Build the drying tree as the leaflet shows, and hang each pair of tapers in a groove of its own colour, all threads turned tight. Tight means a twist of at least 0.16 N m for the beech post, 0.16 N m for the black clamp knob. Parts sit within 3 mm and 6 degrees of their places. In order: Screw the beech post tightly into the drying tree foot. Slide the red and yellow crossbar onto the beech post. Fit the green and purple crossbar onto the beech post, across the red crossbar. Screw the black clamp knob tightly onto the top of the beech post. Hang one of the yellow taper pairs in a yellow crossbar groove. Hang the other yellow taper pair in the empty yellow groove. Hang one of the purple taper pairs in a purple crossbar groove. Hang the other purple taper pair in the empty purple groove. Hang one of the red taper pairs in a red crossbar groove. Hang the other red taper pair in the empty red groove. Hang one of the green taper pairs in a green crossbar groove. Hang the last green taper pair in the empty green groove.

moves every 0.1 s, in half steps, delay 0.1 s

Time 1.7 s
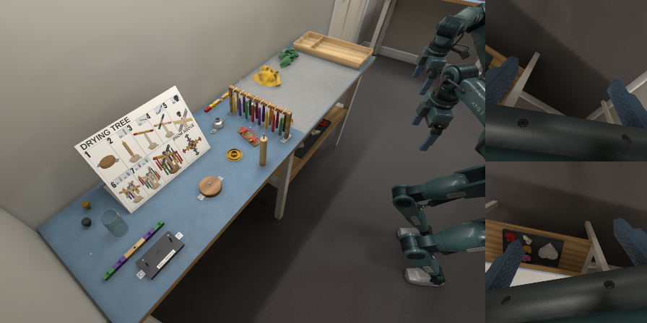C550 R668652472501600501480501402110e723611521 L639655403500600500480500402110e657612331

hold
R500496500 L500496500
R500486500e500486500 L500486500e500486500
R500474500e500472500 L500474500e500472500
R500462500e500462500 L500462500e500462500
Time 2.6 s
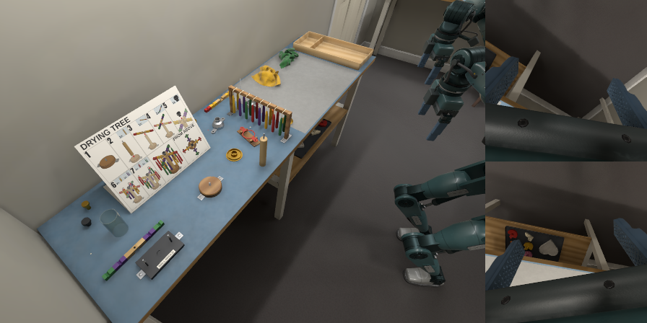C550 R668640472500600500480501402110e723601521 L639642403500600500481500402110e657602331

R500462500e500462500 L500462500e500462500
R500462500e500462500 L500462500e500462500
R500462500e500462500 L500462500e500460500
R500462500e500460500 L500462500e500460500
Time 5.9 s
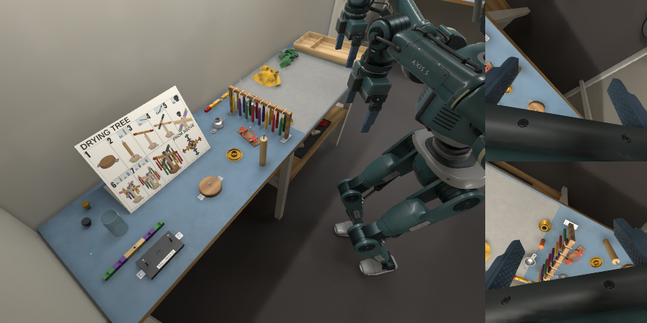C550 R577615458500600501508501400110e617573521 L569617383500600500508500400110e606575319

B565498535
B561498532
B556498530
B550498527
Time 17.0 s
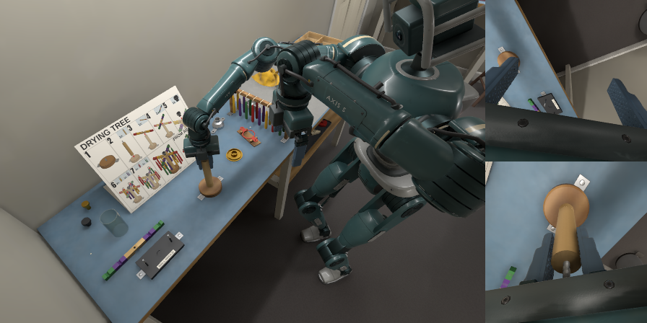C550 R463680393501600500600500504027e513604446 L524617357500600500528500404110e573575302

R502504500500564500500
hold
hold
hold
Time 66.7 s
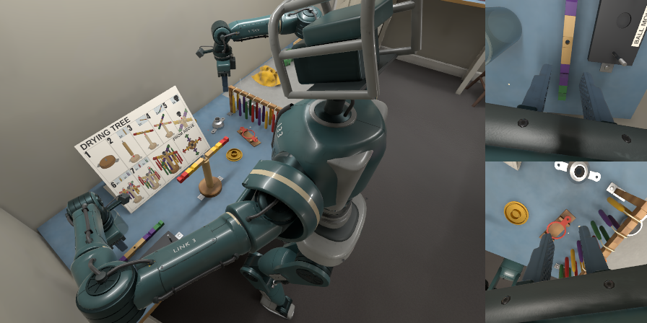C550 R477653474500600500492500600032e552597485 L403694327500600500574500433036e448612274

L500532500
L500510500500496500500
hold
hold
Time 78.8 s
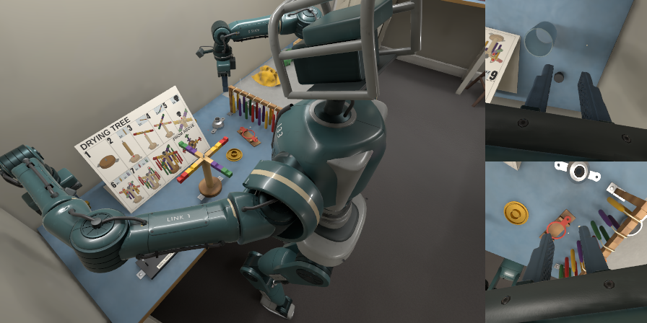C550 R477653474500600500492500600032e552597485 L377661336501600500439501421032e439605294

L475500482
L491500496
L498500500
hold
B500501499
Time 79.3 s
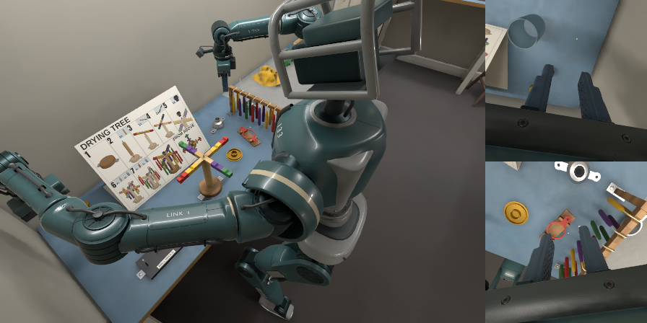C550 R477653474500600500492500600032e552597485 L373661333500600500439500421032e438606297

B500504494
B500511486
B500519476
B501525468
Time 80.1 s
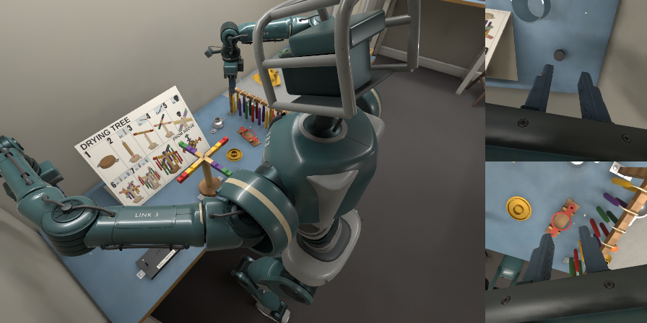C550 R485653470500600500506500600032e561597473 L362661346500600500428500430032e423606301

B501525468
B501519475
B500511485
hold
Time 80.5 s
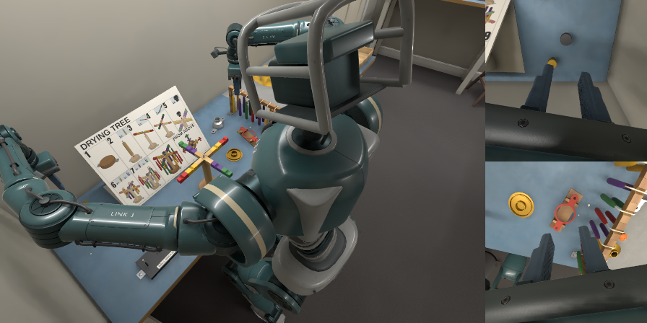C550 R490653467500600500515500599032e566597462 L356661355500600500422500437032e412606304

hold
hold
hold
hold
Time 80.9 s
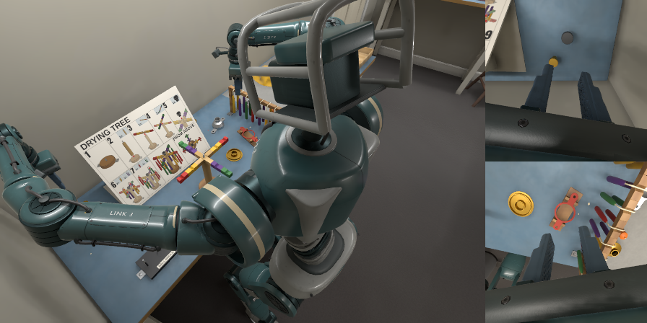C550 R490653467500600500515500599032e566597461 L356661355500600500422500437032e412606305

hold
L500520500500494500520
L500544500500486500500
L498570500500476500500
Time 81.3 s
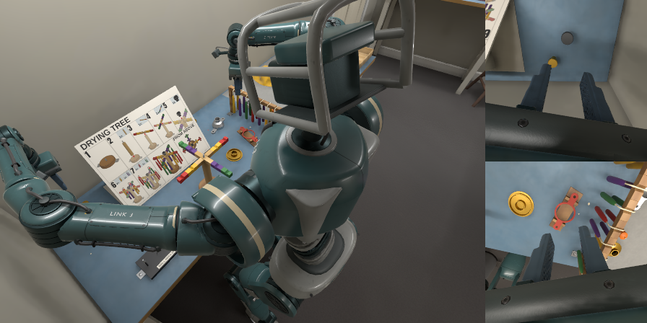C550 R490653467500600500515500599032e566597461 L356664355500600500424500435042e411607305

L498586500500470500500
L498596500500468500500
L498598500500468500500e500538510
L500596500500468500500e501536513
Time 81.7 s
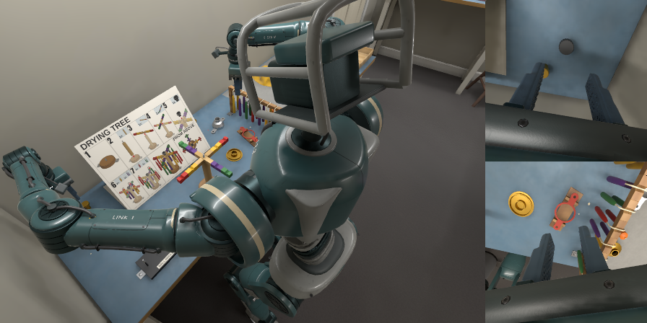C550 R490653467500600500515500599032e566597461 L356683355500600500440500420052e411614305

L500590500500468500500e502538517
L500574500500474500500
L498554500500482500500
L500530500
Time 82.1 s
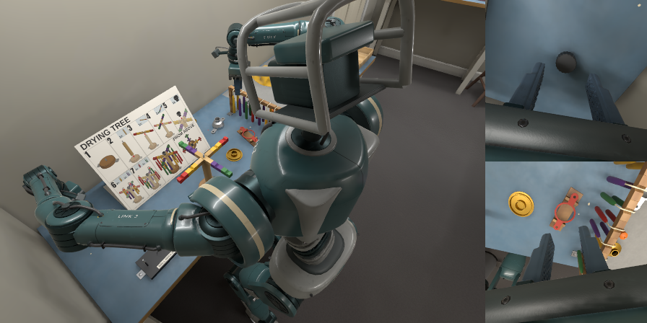C550 R490653467500600500515500599032e566597461 L356701354500600500459500409052e411622309

L500508500502498502500
hold
L498498500500500500500
L500500500
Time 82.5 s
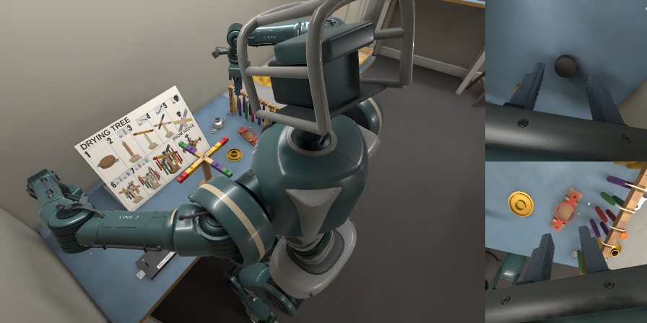C550 R490653467500600500515500599032e566597461 L356703354499600500461500408052e411624309

hold
L500502500
L502516500
L504532501
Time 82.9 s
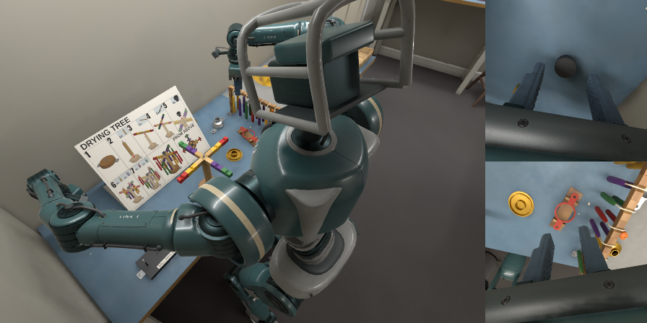C550 R490653467500600500515500599032e566597461 L356703354500600500461500408052e411625310

L502540500
L500538500
L500524500
hold
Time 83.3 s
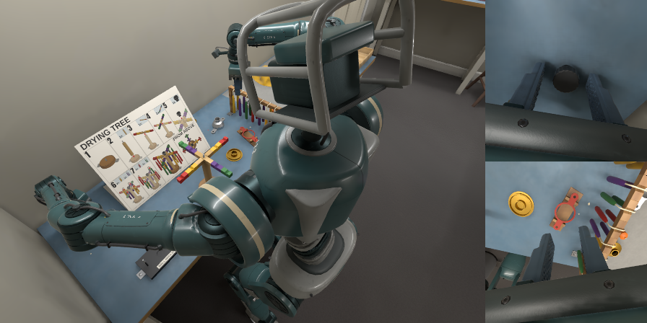C550 R490653467500600500515500599032e566597461 L356711354500600500461500408052e412629312

hold
L500498500500500500460
L500500500500500500460
L500500500500500500460
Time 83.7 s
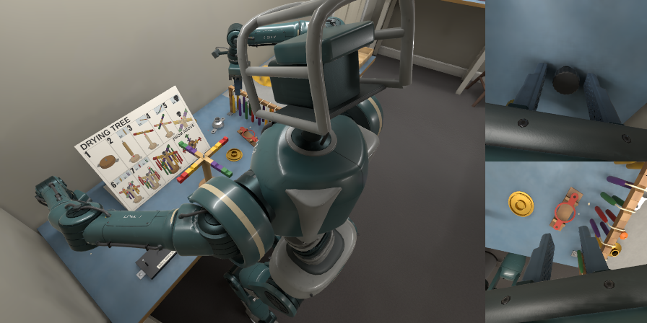C550 R490653467500600500515500599032e566597461 L356711354500600500461500408043e412630312

L500500500500500500462
hold
hold
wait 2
L500474500
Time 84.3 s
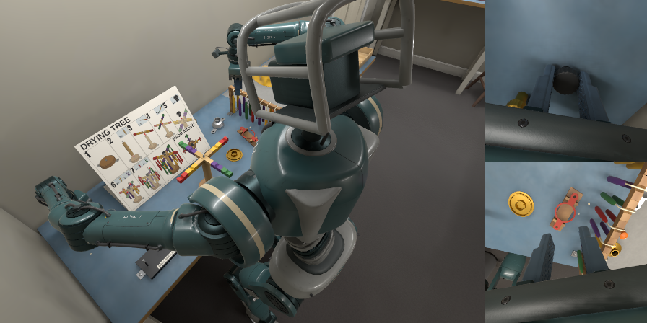C550 R490653467500600500515500599032e566597461 L356711354500600500461500408028e412630312

L500444500
L500414498e494446472
L502396498
L504388501500498500500
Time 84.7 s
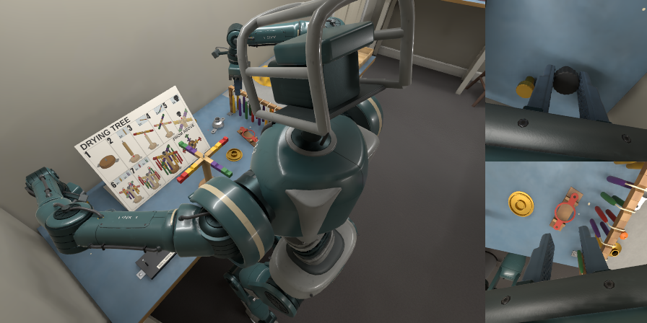C550 R490653467500600500515500599032e566597461 L356698354500600500461500408028e411623308

L512388503500494500500
L534400512498486498500
L559418522498480498500e504456472
L581448531498478500500e508464467
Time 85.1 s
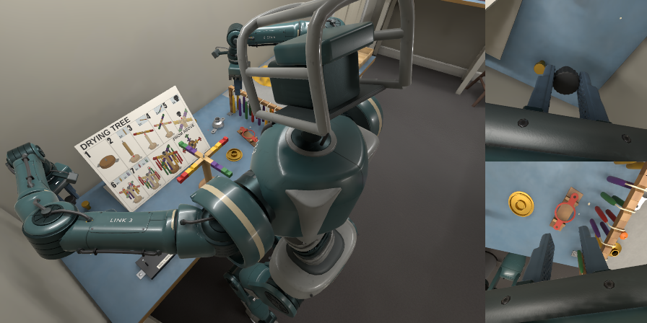C550 R490653467500600500515500599032e566597461 L361675356500600500468500405028e411612302

L598472537500476500500e507474471
L606486539500476498500
L606486539500476498500
L606486541500476498500
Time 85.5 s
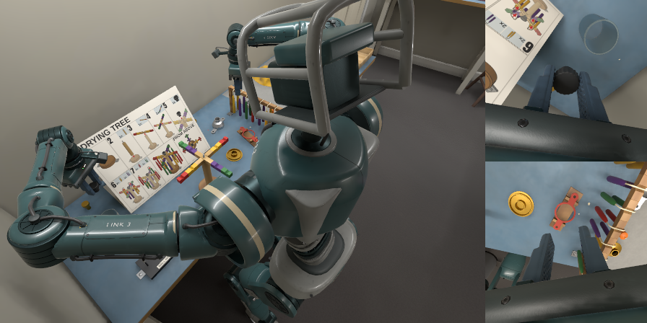C550 R490653467500600500515500599032e566597461 L382669364500600500485500401028e412606296

L606486541500476498500
L606486541500476500500e500484518
L606486541500476500500e501476531
L606486541500476498500
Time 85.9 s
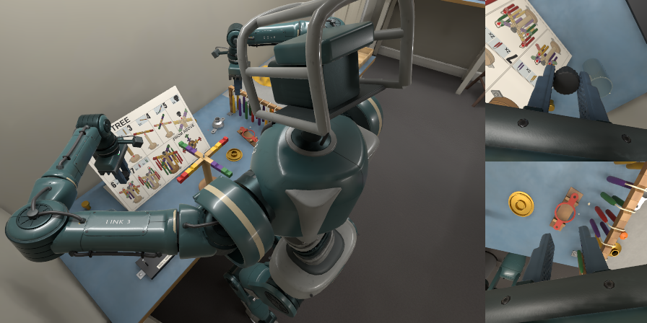C550 R490652467500600500515500599032e566597461 L405666372499600500502500400028e412603297

L606486541500476498500
L606484541500476498500
L606484541500476500500
L606486539500476500500e512472564
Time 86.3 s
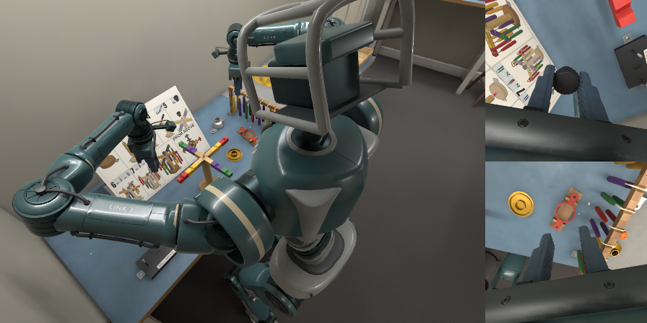C550 R490653467500600500515500599032e566597461 L428662381500600500520500402028e413599306

L606486539500476498500e517468568
L606486541500476498500
L602486540500476500500
L585492532500480500500
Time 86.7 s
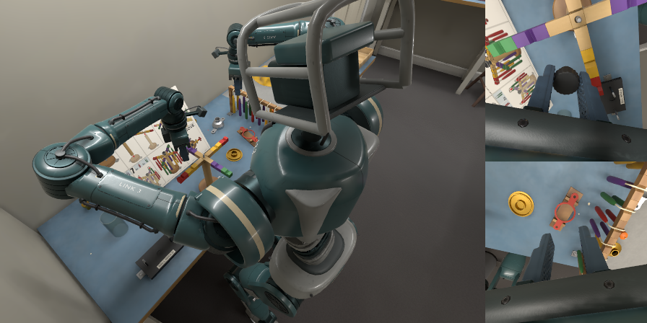C550 R490653467500600500515500599032e566597461 L451659389500600500537500407028e417593322

L563496523502486498500
L532500512500492498500
L509500504
hold
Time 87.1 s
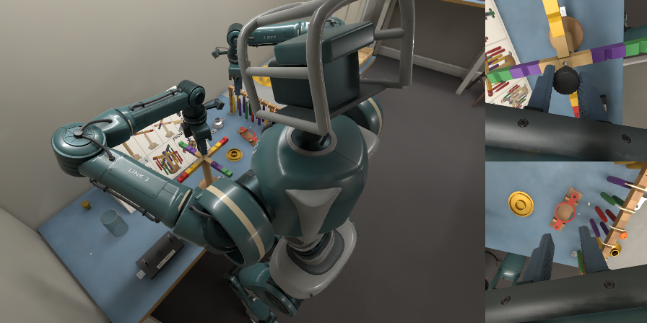C550 R490653467500600500515500599032e566597461 L463658393500600500545500411028e421590332

hold
L500508500502500500500
L500518500
L500520500
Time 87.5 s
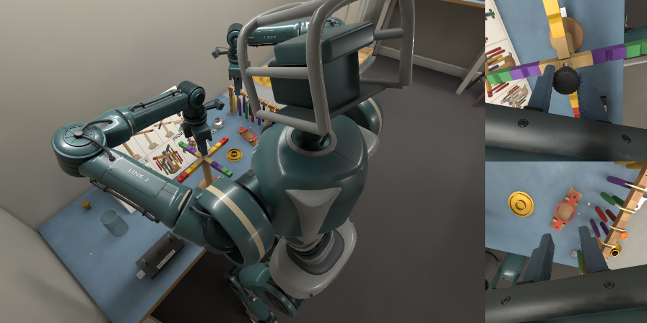C550 R490653467500600500515500599032e566597461 L463660394500600501545500411028e421590332

L498516502
L500516500
L500516500
L500510500
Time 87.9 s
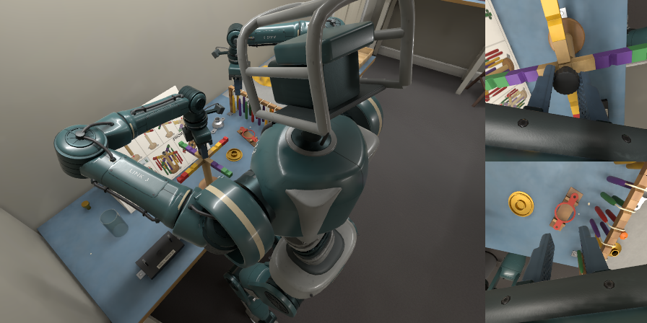C550 R490653467500600500515500599032e566597461 L463663393500600501545500411028e420592333

hold
hold
L500502500500544500500e498504500
L500502500500588500500
L500502500500604500500
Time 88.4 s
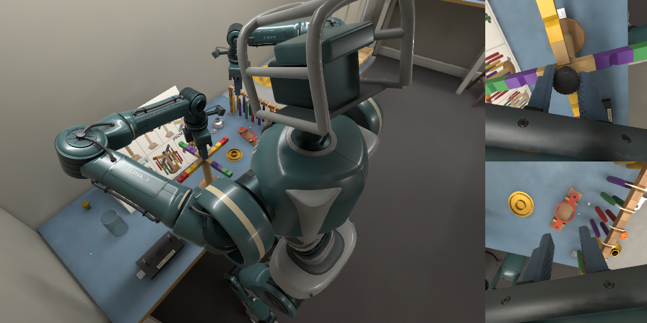C550 R490653467500600500515500599032e566597461 L463664394500600501534501406028e420593333

L500502500500606500500e496516501
L500502500500606500500
L500502500500606500500e496512499
L500502500500606500500
